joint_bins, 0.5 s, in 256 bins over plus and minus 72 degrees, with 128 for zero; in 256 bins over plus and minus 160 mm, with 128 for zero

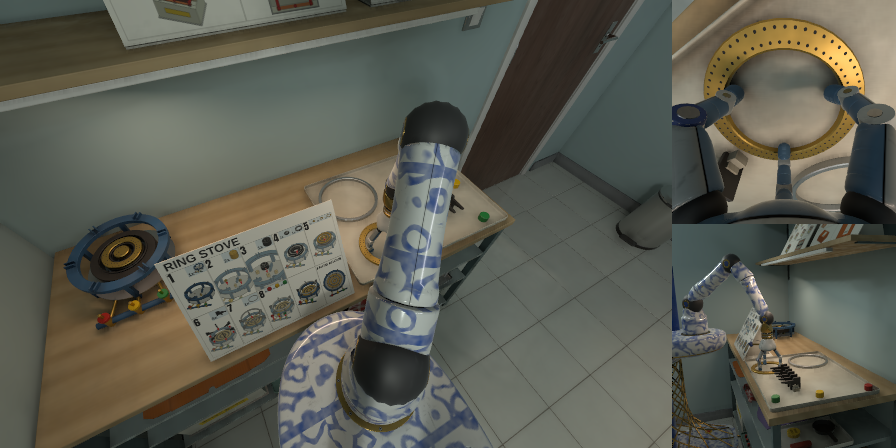R joints 41 47 4 107 -7 26 -64, 408 -275 819, -1 0 -100, 85 52 -1, 99, tips 0 -57 147, 50 29 147, -50 29 147. Torso joints 582. Base. Camera 7 117 1600, 55 -28 -79, -46 -89 0

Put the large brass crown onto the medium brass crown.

130 129 130 127 128 127 126 250 128 113 128 141 135 127 110 138 126 128 128 128 128
